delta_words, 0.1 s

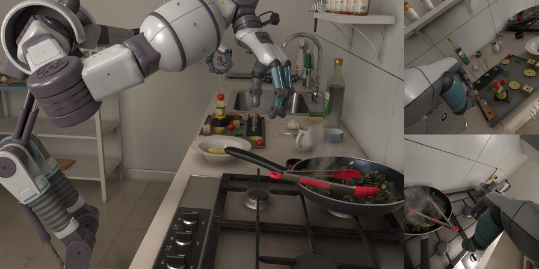R 147 211 846, -3 100 -2, 39 -1 -92, 76, tips 21 10 153, 30 106 155, 5 106 155. L 80 280 1651, 7 99 -8, -93 9 35, 0, tips 24 -47 133, 28 -66 135, 9 -55 80. Base. Camera 480, 0 32 95, 100 0 0

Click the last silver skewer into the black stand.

R right 1 open 1t500500500i500501500m500499500 L right 18 up 13 near 27 tipaway 0 open 1t501497499i501503498m500500500 B500500500
